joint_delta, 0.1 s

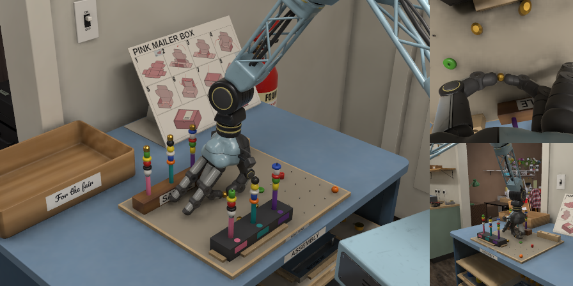R joints 6 54 21 100 -27 32 -63, 726 129 16, -1 6 -100, -6 100 6, 12, tips 0 -20 158, 30 121 160, 0 15 159, -30 123 158. Torso joints 616. Camera -453 796 919, 77 -42 -49, -47 -88 1

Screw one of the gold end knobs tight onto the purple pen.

R501497502501501502499488t500503499i500493505m500495499r500492507
